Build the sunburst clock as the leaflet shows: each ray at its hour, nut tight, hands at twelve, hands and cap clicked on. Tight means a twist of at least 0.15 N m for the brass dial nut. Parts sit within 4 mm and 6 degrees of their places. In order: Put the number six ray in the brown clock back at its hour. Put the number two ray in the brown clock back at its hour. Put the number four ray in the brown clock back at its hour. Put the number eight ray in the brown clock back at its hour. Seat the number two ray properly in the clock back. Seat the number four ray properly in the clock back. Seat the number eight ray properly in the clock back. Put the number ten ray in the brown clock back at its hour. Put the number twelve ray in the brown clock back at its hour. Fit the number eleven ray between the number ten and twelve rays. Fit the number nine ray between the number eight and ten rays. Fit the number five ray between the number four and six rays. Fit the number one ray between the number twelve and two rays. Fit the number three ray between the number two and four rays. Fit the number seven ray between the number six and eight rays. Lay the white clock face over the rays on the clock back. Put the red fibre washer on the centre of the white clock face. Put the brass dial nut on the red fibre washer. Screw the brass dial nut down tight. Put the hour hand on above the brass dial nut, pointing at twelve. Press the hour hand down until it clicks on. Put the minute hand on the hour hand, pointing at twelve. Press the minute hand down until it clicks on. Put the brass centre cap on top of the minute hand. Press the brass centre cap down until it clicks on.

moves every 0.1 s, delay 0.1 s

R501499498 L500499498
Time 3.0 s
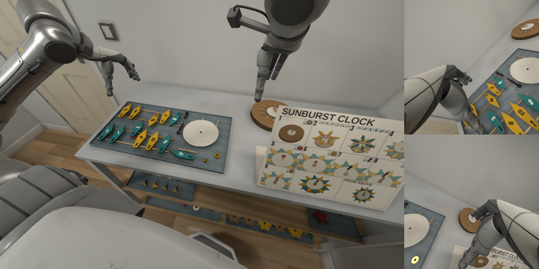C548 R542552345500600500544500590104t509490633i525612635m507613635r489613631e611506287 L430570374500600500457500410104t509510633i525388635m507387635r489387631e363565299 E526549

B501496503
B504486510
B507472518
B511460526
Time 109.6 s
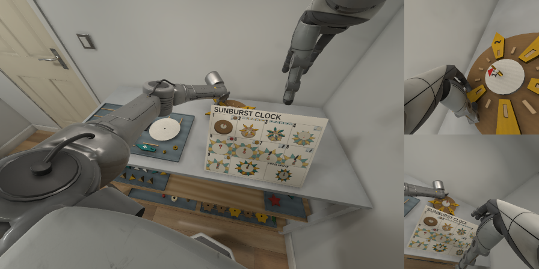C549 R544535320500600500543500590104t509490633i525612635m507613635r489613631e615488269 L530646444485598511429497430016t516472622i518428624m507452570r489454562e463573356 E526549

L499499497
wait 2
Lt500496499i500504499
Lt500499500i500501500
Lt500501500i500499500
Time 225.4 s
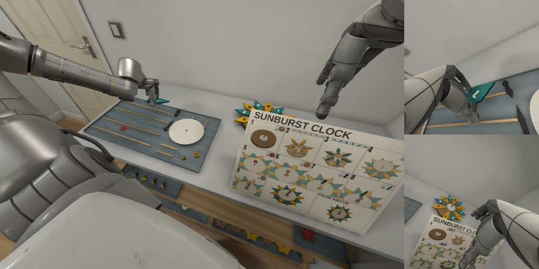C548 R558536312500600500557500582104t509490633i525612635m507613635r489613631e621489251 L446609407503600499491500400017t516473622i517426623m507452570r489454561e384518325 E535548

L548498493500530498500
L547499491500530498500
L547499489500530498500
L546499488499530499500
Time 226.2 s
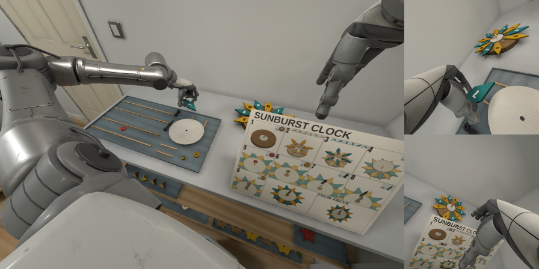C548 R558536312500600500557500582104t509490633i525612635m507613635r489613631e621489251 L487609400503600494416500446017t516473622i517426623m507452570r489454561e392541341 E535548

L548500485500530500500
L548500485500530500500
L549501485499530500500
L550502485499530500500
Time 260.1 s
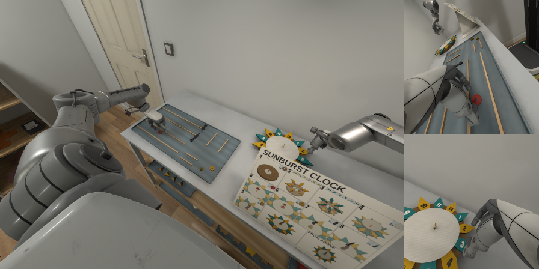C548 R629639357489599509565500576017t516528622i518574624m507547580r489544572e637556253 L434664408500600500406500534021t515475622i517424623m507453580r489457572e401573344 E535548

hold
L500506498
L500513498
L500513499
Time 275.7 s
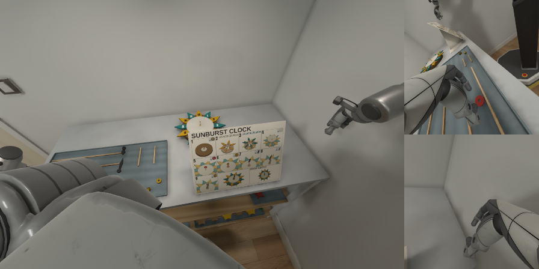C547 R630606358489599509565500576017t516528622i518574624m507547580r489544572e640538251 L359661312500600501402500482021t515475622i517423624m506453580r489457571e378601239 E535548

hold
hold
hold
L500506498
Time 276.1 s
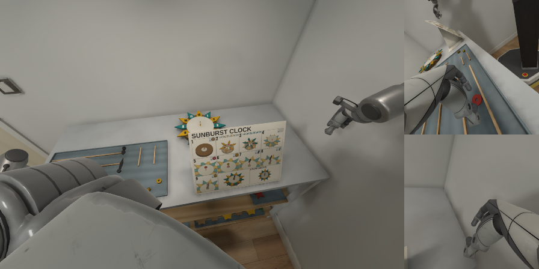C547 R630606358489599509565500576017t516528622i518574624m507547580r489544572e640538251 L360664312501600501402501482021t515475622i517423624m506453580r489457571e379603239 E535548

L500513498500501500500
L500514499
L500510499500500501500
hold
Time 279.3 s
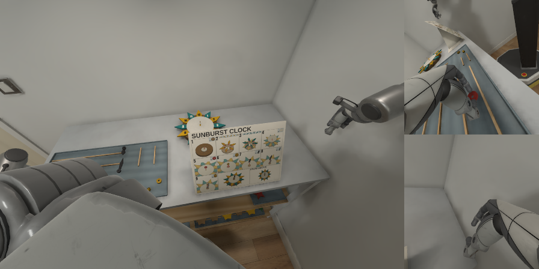C547 R630606358489599509565500576017t516528622i518574624m507547580r489544572e640538251 L360662312500600500401500483009t517466622i518429623m506453573r489455564e379602239 E535548

L531473522e500504507
L542480530t500497499
L547488534t500496499i501504499
L548493535t500495499i501505499m500500499r500500499
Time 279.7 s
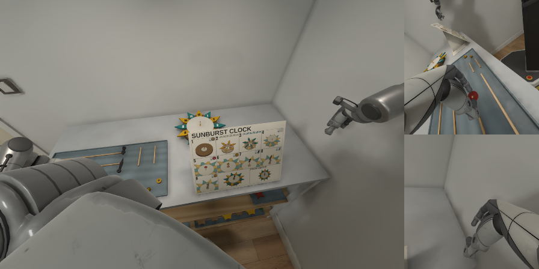C547 R630606358489599509565500576017t516528622i518574624m507547580r489544572e640538251 L372652321499600500401499483009t517466622i518429623m506453573r489455564e379602241 E535548

L549495535t500495498m500499497r500499498
L550495536t500494498i501506498r500499497e507517531
L550496536t500493498i501507497m500499497e509518534
L550496536t500493498r500499498e509516536
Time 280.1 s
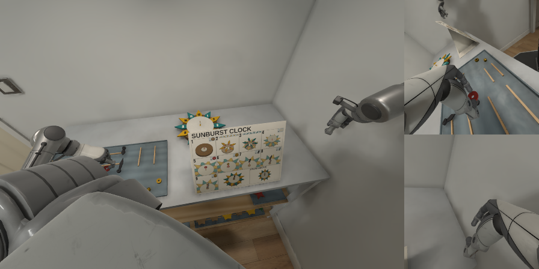C547 R630606358489599509565500576017t516528622i518574624m507547580r489544572e640538251 L393650337499600500401499483010t517466622i518429624m506452570r489454562e380608252 E535548

L549495535t500493498i501508497m500500498e510514538
L549495535t500493498e512514540
L549495535t500493498e514513542
L550495535t500493498e516511544
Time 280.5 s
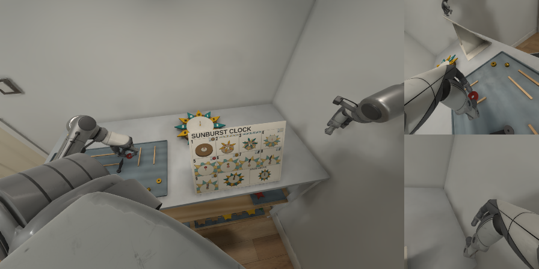C548 R630606358489599509565500576017t516528622i518574624m507547580r489544572e640538250 L415648353499600499401499483010t517466622i518429624m507452568r489453561e384615268 E535548

L549494535t500493498e519510545
L549494535t500492497e522509546
L549494535t500492497e524507546
L549493535t500492497e526505546
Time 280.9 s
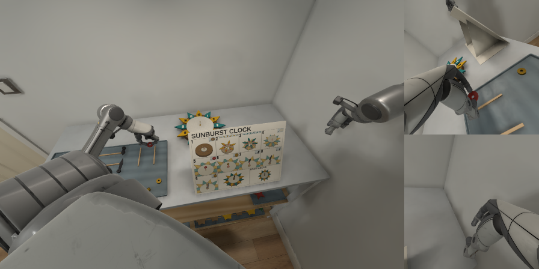C548 R630606358489599509565500576017t516528622i518574624m507547580r489544572e640538250 L436646369500600499401499483010t517466623i518429624m507452568r489453561e392619287 E535548

L549493535t500493498e529503546
L549494535t500493498e532502545
L549494535t500493498e535500545
L549494535t500492497e537498543
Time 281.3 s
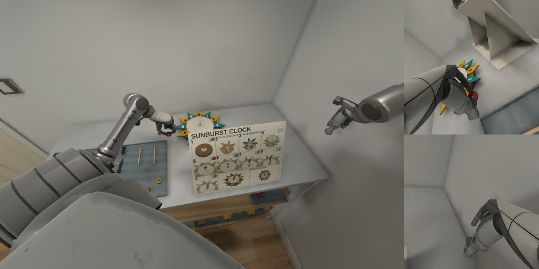C548 R629606358489599509565500576017t516528622i518574624m507547580r489544572e640538250 L458644385500600499401500483010t517466622i518429624m507452568r489453561e404620307 E535548

L549494535t500492497e539495542
L549495535t500493498e542493540
L549497535t500493498
L547501533t500493498
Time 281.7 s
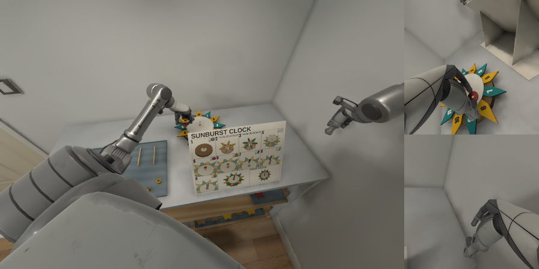C548 R629606357489599509565500576017t516528622i518574624m507547580r489544572e640538250 L479642402500600499401499483010t517466622i518429624m507452568r489453561e420618325 E535548

L541505529t500493498
L528510519t500493498
L515512509t500493497
L505508502t500492497
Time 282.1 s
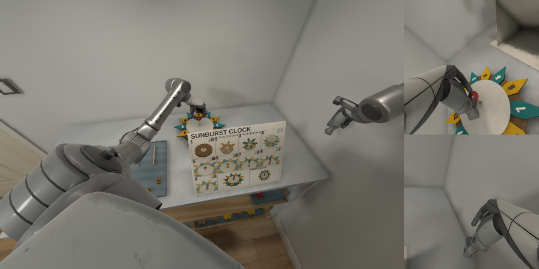C548 R629606357489599509565500576017t516528622i518574624m507547580r489544572e639538249 L496645414500600499401499483010t517466623i518429624m507452568r489453561e434614336 E535548

Lt500494498i501506498
Lt499496499i500504498m500500501
L500499499t499497499m500500502r500501502
L500500499t499497499m500501503r500501503
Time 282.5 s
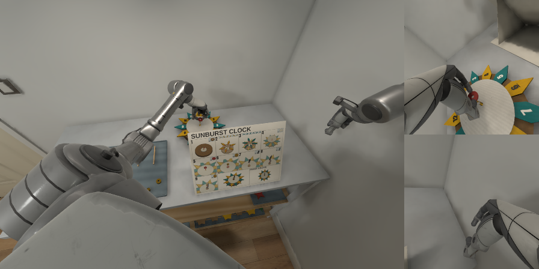C548 R629606357489599509565500576017t516528622i518574624m507547580r489544572e640538249 L497647415500600500401500483010t517466622i518429624m507452568r489453561e436614337 E535548

L499506500498500499500t499496499m500501503r500501503
L497511502497500499500t499496499m500500503r500501502
L498508501t499496499
L499503499t499496499
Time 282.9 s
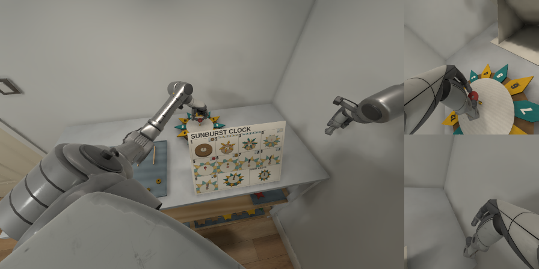C548 R629606357489599509565500576017t516528622i518574624m507547580r489544572e640538249 L497650416501600498401500483010t517467623i518429623m506453572r489455564e437614337 E535548

L500504498t499496499i500503499r500500501
L500507498t499496499
L500509499t499496498
L500509499t499496499
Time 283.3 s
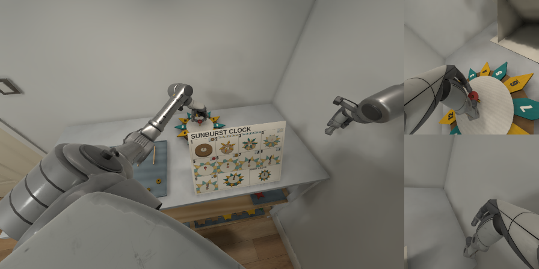C548 R629606357489599509565500576017t516528622i518574624m507547580r489544572e640538249 L496652416501600497401500483010t517467623i518429623m506452573r489455565e437615337 E535548

L500509499t499496499i501503499
L500509498t499496499
L500509498t499496499
L500508498t499496499
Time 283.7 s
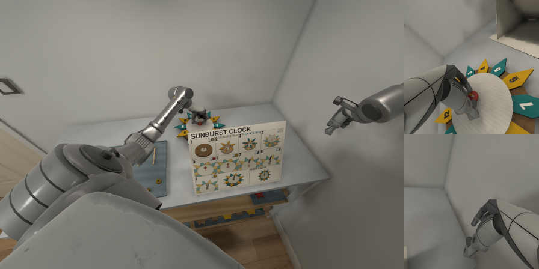C548 R629606357489599509565500576017t516528622i518574624m507547580r489544572e640538249 L496657416501600497401500483010t517466623i518429623m506452573r489455565e438615336 E535548

L500505499t499496499
L500501499t499496499
Lt499497499
Lt499496499
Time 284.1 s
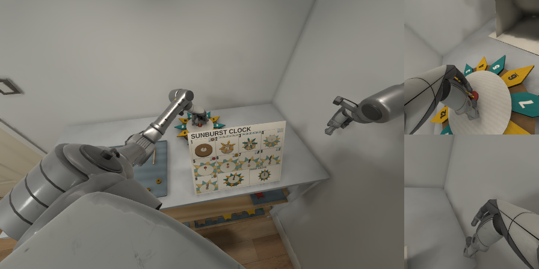C548 R629606357489599509565500576017t516528622i518574624m507547580r489544572e640538249 L497660416501600497401500483010t517466623i518429623m506452573r489455565e438616336 E535548

Lt499496499
Lt499496499
Lt499496498
L500498498t499496498
Lt499496499
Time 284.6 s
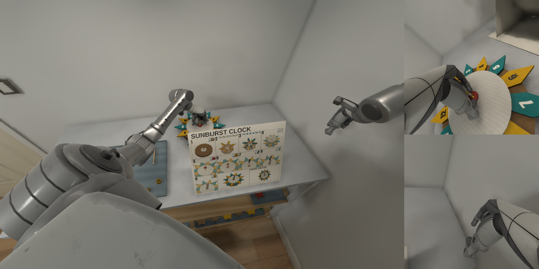C548 R629606357489599509565500576017t516528622i518574624m507547580r489544572e640538249 L497660416501600497401500483010t517466623i518429623m506452573r489455565e438616336 E535548

Lt499497499
Lt499497499
Lt499497499
Lt500498500i500502500
Lt500500501i500500501
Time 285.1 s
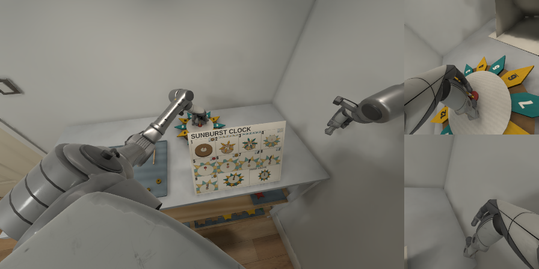C548 R629606357489599509565500576017t516528622i518574624m507547580r489544572e640538249 L497660416501600497401500483010t517466622i518429623m506452573r489455565e438616336 E535548

Lt500501500i500499500
hold
Lt499505499i499496499m500500502r500501502
Lt499507500i499495500m500501505r500501504
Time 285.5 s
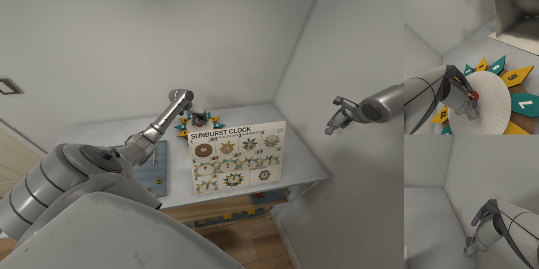C548 R629606357489599509565500576017t516528622i518574624m507547580r489544572e640538249 L497660416501600498401500483011t517467623i518428624m506452573r489455565e438616336 E535548

Li499497500m500501505r500501504
Lm500500504r500500503
Li500501500m500500503r500500502
L500496499r500500502
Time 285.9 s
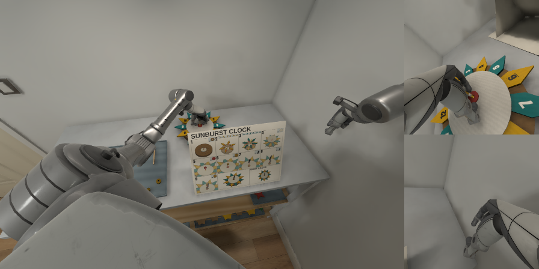C548 R629606357489599509565500576017t516528622i518574624m507547580r489544572e640538249 L497660416501600498401500483019t516473623i517424623m506453578r489456569e438616336 E535548

L500490499
L500483498
L500473498
L500461499e501492509
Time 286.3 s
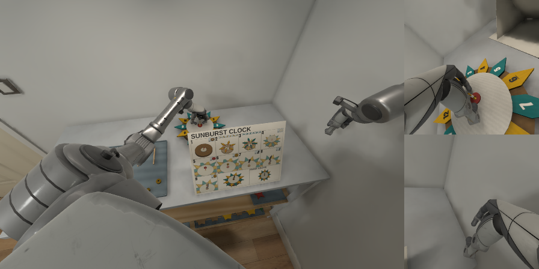C548 R629606357489599509565500576017t516528622i518574624m507547580r489544572e640538249 L496656416501600498401500483019t516474623i517425623m506453580r489456571e437615336 E535548

L501452499e502488512
L501448498
L500448499
L500453499499500500500
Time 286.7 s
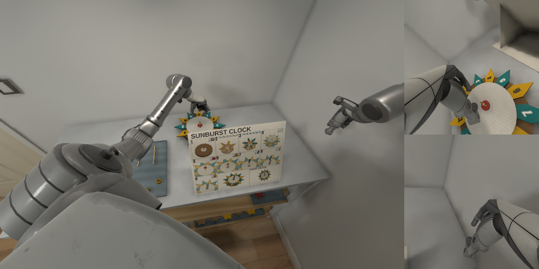C548 R629606357489599509565500576017t516528622i518574624m507547580r489544572e640538249 L497637416501600498402501483019t516474623i517425623m506453580r489456571e436611340 E535548

L500460499
L500471498
L500482498
hold
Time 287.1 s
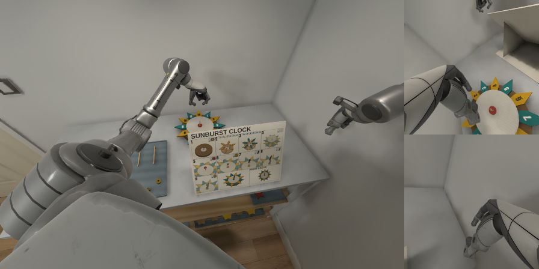C548 R629606357489599509565500576017t516528622i518574624m507547580r489544572e640538249 L497620416501600498402500483019t516474623i517425623m506453580r489456571e435605345 E535548

L500498499
hold
hold
L500499498
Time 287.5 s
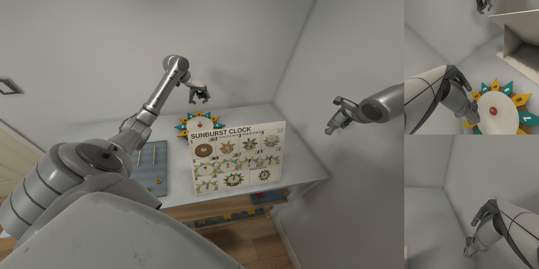C548 R629606357489599509565500576017t516528622i518574624m507547580r489544572e640538249 L497619416501600497402500483019t516474623i517425623m506453580r489456571e435604345 E535548

L496502496501501500500
L488507492503504501500
L479513488505507502500e476502490
L473519482506510503500e464500486
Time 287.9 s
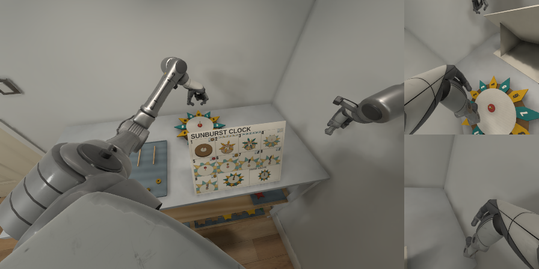C548 R629606357489599509565500576017t516528622i518574624m507547580r489544572e639538249 L493621414500600500401500487019t516474623i517425623m506453580r489456571e433605344 E535548

L467524475507514504500e457498482
L464527468507517505500e451495477
L463530459506519505500e447490473
L463532449504522505500e445485470
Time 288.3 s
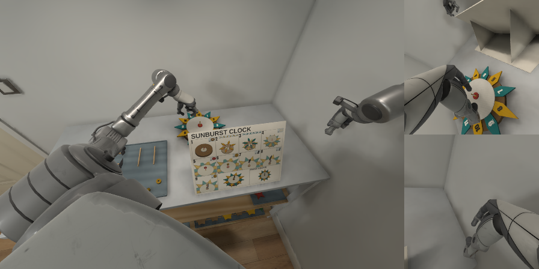C548 R629606357489599509565500576017t516528622i518574624m507547580r489544572e640538249 L479633403494599512401493508019t516474623i517425623m506453580r489456571e413605335 E535548

L464532440502524505500e446478469
L466531432499525504500e449472470
L468529426496525502500e455467472
L471525422494524501500e461464475
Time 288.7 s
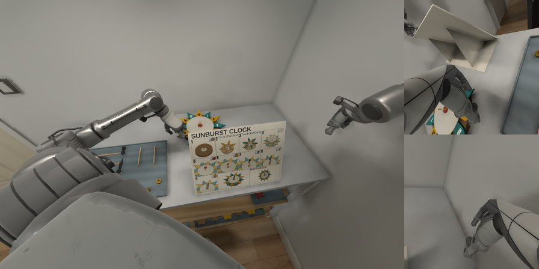C548 R629606357489599509565500576017t516528622i518574624m507547580r489544572e640538250 L464646377493598517411486543019t516474623i517425623m506453580r489456571e389595320 E535548

L474520423492521500500e468464479
L477515426491519499500e475466483
L480509433491516498500e482469488
L484505444491512498500e487474492
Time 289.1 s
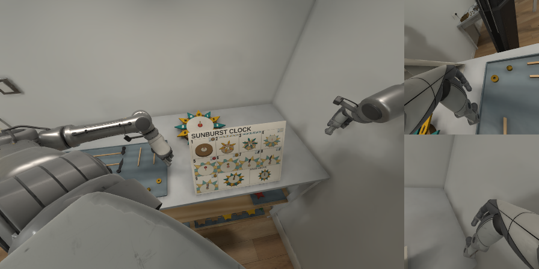C548 R630606358489599509565500576017t516528622i518574624m507547580r489544572e640538250 L453655344498600509428492569019t516474623i517425623m506453580r489456571e374580310 E535548

L489502458492508499500e493482497
L494500473495505499500e497490499
L497500488
hold
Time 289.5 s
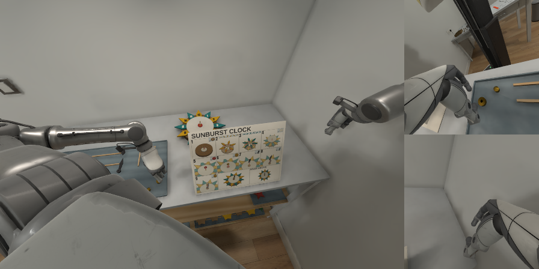C548 R630606358489599509565500576017t516528622i518574624m507547580r489544572e640538250 L449656329500600501436500577019t516474623i517425623m506453580r489456571e369570306 E535548

L500499499
hold
hold
L500504498
L500512498499500501500
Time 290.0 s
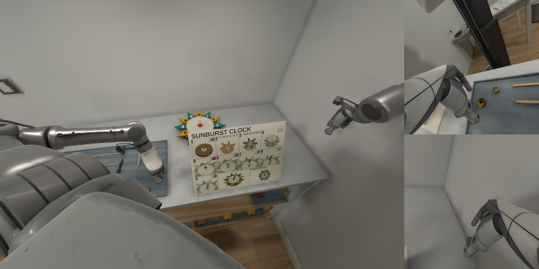C548 R630606358489599509565500576017t516528622i518574624m507547580r489544572e640538250 L449656328500600500436500577019t516474623i517425623m506453580r489456571e369570306 E535548

L500516498
L501515499
L501510499
hold
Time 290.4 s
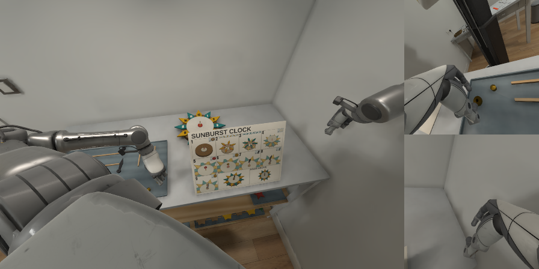C548 R630606358489599509565500576017t516528622i518574624m507547580r489544572e640538250 L449663328499600499436500577019t516474623i517425623m506453580r489456571e371575306 E535548

hold
L500506499501500499500
L500513499
L500513499501500500500
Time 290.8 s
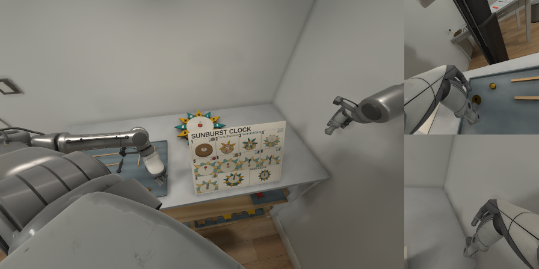C548 R629606358489599509565500576017t516528622i518574624m507547580r489544572e640538250 L449665328500600499436500577019t516474623i517425623m506453580r489456571e371577306 E535548

L500510499
L500505499501500500500
hold
hold
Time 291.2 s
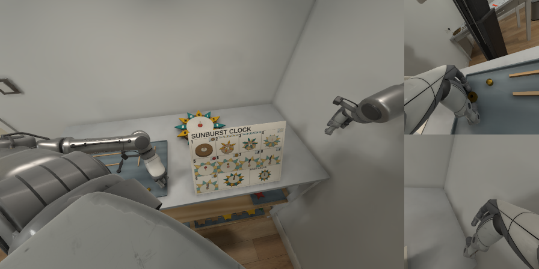C548 R630606358489599509565500576017t516528622i518574624m507547580r489544572e640538250 L449669328500600500436500577019t516474622i517425623m506453580r489456571e372581305 E535548

Lt500499500
Lt500498500i500501501
Lt501495500i500504501
Lt501495500
Lt501495500i501505500
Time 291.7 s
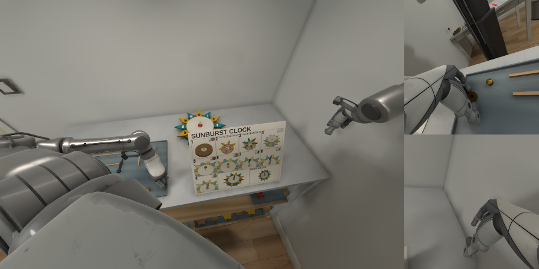C548 R629606358489599509565500576017t516528622i518574624m507547580r489544572e640538250 L449669329500600500436500577016t516472622i517426623m506453580r489456571e372581305 E535548

Lt501495500i501505500
Lt501495500i501505500
Lt500499499i499500500
Lt500497499i500503499m500500499r500500499
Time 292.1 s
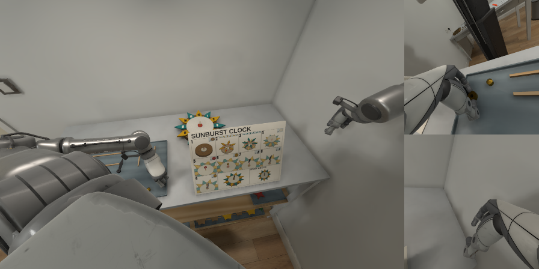C548 R629606358489599509565500576017t516528622i518574624m507547580r489544572e640538250 L449669329500600500436500577009t517466623i518430623m507453580r489456571e372581305 E535548

Lt501494498i501506498m500500497r500500497
Lt500494498m500500496
L500499499t500495499r500500497
L499490499t500495499m500500497r500500497
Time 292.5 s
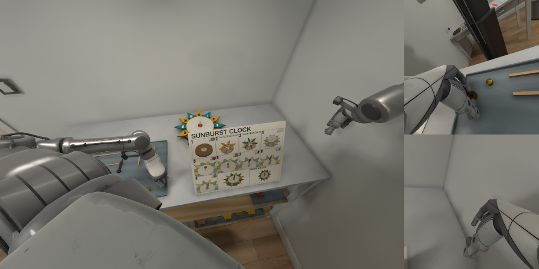C548 R629606358489599509565500576017t516528622i518574624m507547580r489544572e640538250 L449669329500600500436500577008t517465622i518430623m507453577r489456569e372581305 E535548

L499479501t500495499m500500497r500500497
L500463506500497500500t500494498m500500497r500500497
L502451514500494500500t500494498m500500497r500499497
L503450525500491500500
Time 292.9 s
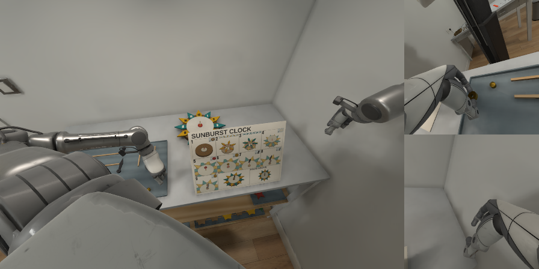C548 R630606358489599509565500576017t516528622i518574624m507547580r489544572e640538250 L449660330500600501434500576008t517466622i518430623m507453573r489456565e370573306 E535548

L504454537499488500500t500495498m500500497r500499497
L504461547499484500500
L505468552500482500500t500495499m500499497r500499498
L506474555500480499500
